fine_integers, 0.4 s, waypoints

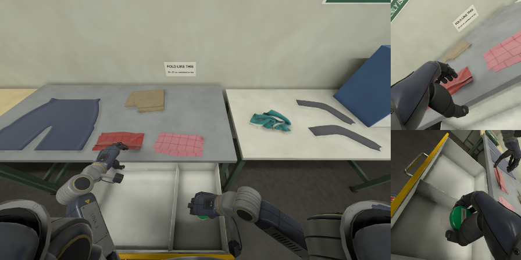R 191 -30 877, 1 0 -100, 16 99 0, 47, tips 15 16 124, 21 77 125, 4 79 125, -12 71 122, -28 74 109. L 407 340 935, 38 -1 -92, -92 -1 -38, 69, tips 15 -5 124, 21 -89 125, 4 -89 125, -13 -90 121, -27 -92 108. Base. Head 0 50. Camera 108 0 1493, 64 0 -76, 0 -100 0
19118,-2957,87688,2538,31204,-41,4694,1481,1612,12432,2148,7737,12511,400,7874,12540,-1242,7147,12153,-2757,7388,10927,40676,34035,93533,-20219,19984,-4160,6948,1486,-455,12444,2101,-8899,12538,410,-8907,12511,-1290,-8978,12150,-2743,-9184,10827,0,0,0,26,8700

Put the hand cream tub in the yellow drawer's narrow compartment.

13404,-2025,84338,150,31393,28,3243,1635,3569,12028,2068,6633,12319,374,6992,12344,-1242,7129,12154,-2749,7374,10927,40657,34041,93502,-20228,19991,-4161,6961,1495,-491,12441,2096,-8938,12535,406,-8925,12513,-1282,-8925,12149,-2739,-9189,10857,-3,12,-2,28,8700
